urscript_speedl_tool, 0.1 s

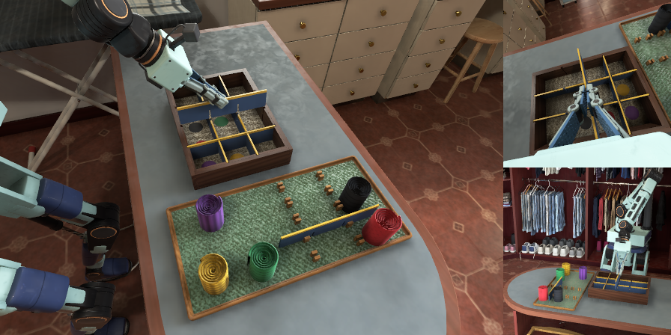R -61 448 532, 60 77 22, 34 0 -94, 2. Base. Camera 567, 3 80 60, 100 -3 0

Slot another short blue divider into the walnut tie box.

speedl(in_tool([-0.014, -0.007, 0.018, 0.00, 0.00, 0.00]), a=5)
rq_move(255)
set_base([0.000, 0.000, 0.00])
